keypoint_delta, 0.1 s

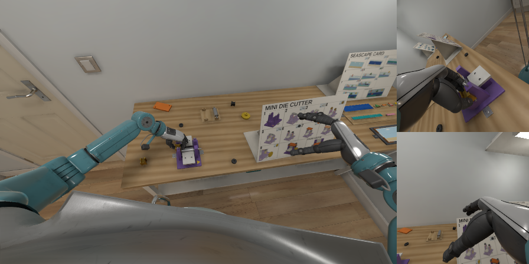R 294 342 234, -58 64 50, 35 -35 87, 96, tips 15 -12 123, 21 106 124, 4 106 125. L -98 600 337, 0 100 1, -99 0 -13, 20, tips 16 -29 124, 24 -64 125, 7 -64 125. Base. Camera 1552, 0 82 58, 100 0 0

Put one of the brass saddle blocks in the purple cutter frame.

R500500500 L500505500515500502485500498t502471489i498516495m499512494 B500500500
